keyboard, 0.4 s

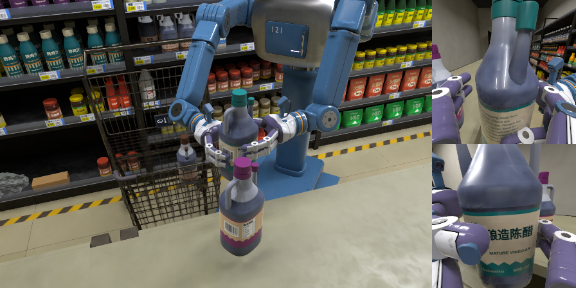R 43 501 657, 64 1 -77, -77 -1 -64, 80, tips 0 -50 145, 12 47 147, -12 47 147. L 38 460 661, -94 0 -34, -34 3 94, 112, tips 0 65 145, 12 -64 147, -12 -64 147. Camera 1499, -2 59 81, 100 3 0

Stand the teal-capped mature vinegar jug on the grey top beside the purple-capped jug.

R> x15 L> r1 x15 thumb 0 -13 0 index 0 13 0 middle 0 12 0
